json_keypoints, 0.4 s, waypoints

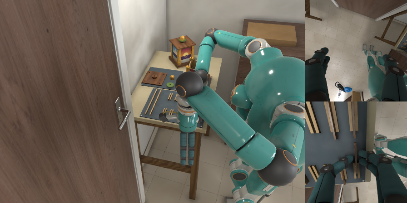R 295 -215 20, -6 2 -100, -97 23 6, 13, tips 0 -16 146, 12 14 146, -12 15 147. L 398 351 417, 0 -1 -100, 0 -100 1, 126, tips 0 75 145, 12 -74 147, -12 -74 147. Base. Camera 430 937 1111, 9 -74 -66, -100 -7 -5
{"right": {"points": [302.0, -217.5, 139.4, 310.7, -219.0, 18.6, 278.8, -211.3, 20.7], "thumb": [0.0, -15.6, 145.8], "index": [11.5, 14.1, 146.4], "middle": [-11.5, 14.7, 147.0]}, "left": {"points": [397.9, 352.1, 537.2, 398.4, 278.2, 417.7, 398.3, 424.3, 416.7], "thumb": [0.0, 75.1, 145.4], "index": [11.5, -74.0, 146.6], "middle": [-11.5, -74.0, 146.6]}, "base": [0.0, 0.0, 0.000]}

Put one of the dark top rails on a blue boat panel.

{"right": {"points": [302.1, -217.5, 136.4, 306.7, -218.1, 15.8, 282.8, -212.3, 17.4], "thumb": [0.0, -10.5, 145.4], "index": [11.5, 10.1, 146.4], "middle": [-11.5, 9.2, 146.0]}, "left": {"points": [397.9, 352.1, 537.1, 398.4, 278.2, 417.6, 398.3, 424.3, 416.6]}, "base": [-0.1, 0.1, 0.000]}
